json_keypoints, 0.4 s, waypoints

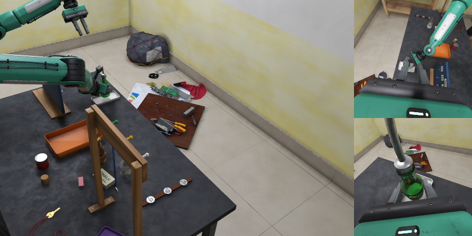R 790 -111 66, 75 29 -59, 36 -93 1, 52. L 762 -20 362, -10 -70 -70, -98 20 -6, 24. Base. Camera -148 -1322 1081, 62 48 -62, 64 -76 6
{"right": {"points": [699.4, -145.7, 137.3, 776.9, -77.8, 66.0, 802.9, -145.0, 66.7]}, "left": {"points": [774.5, 64.5, 446.3, 741.0, -15.5, 360.4, 784.0, -24.4, 363.2]}, "base": [0.0, 0.0, 0.000]}

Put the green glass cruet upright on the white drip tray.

{"right": {"points": [700.3, -147.1, 113.2, 779.1, -83.5, 41.7, 801.5, -141.5, 41.9]}, "left": {"points": [774.5, 64.3, 445.9, 741.0, -15.6, 360.1, 784.0, -24.6, 362.9]}, "base": [0.1, -0.2, 0.000]}
